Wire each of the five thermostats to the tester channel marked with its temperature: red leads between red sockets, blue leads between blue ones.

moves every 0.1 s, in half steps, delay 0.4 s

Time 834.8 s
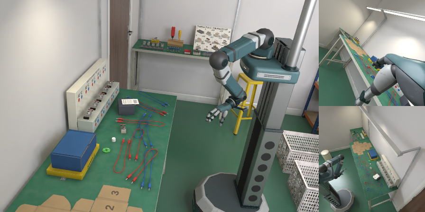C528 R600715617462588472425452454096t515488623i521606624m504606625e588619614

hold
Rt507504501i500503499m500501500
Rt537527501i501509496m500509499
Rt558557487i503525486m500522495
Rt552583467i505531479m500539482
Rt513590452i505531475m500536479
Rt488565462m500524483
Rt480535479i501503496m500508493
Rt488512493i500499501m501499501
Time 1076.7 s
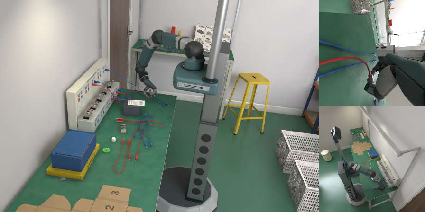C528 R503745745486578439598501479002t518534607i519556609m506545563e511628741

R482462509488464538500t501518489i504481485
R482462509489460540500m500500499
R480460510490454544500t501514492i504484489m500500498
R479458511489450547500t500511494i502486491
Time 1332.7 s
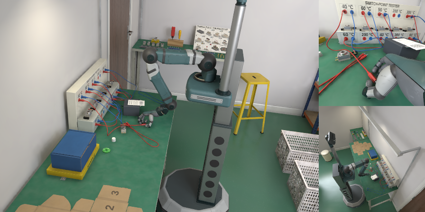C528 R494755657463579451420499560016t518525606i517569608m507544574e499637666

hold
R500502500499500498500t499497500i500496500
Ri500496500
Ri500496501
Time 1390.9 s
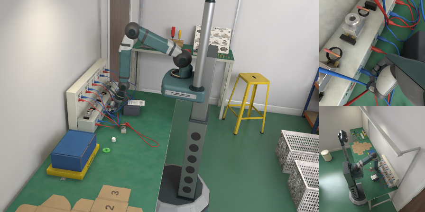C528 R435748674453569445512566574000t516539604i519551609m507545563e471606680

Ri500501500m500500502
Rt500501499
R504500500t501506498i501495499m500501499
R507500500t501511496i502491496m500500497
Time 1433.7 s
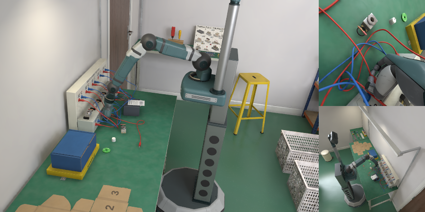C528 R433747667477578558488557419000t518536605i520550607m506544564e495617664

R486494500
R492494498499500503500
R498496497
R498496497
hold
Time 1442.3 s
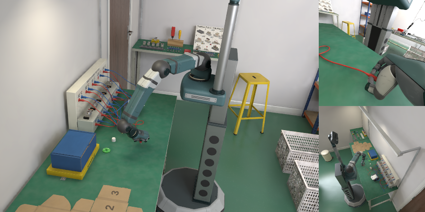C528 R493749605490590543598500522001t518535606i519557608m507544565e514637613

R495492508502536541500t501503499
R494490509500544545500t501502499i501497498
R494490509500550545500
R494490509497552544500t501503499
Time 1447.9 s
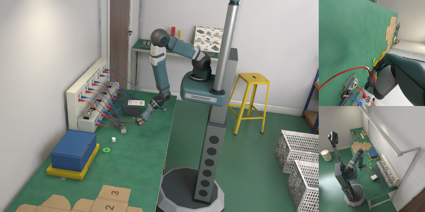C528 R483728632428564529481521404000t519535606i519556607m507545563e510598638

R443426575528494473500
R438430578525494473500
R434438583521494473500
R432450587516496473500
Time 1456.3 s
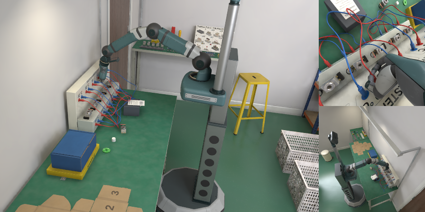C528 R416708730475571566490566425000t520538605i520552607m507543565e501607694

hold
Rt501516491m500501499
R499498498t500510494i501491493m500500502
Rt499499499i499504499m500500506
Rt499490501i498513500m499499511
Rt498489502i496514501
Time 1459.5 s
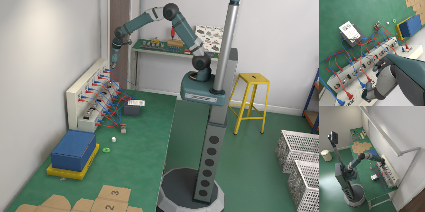C528 R437674723475571566490566426024t516520607i516574608m506544574e525575687

hold
hold
hold
hold
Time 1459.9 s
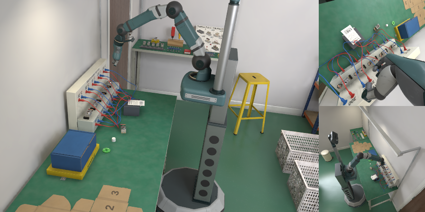C528 R440669723476571566490566426024t516520607i516574608m506544574e528573686

hold
hold
hold
hold
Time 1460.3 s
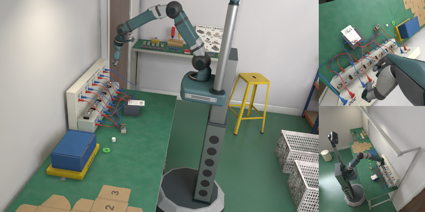C528 R440669723476571566490566426024t516520607i516574608m506544574e528573686

hold
hold
hold
hold
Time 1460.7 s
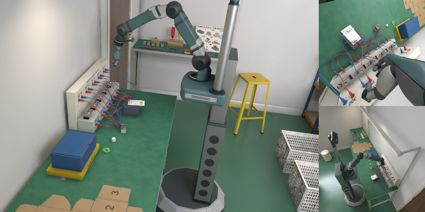C528 R440669723476571566490566426024t516520607i516574608m506544574e528573686

hold
hold
hold
hold
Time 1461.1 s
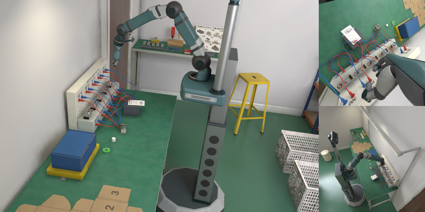C528 R440669723476571566490566426024t516520607i516574608m506544574e528573686

done
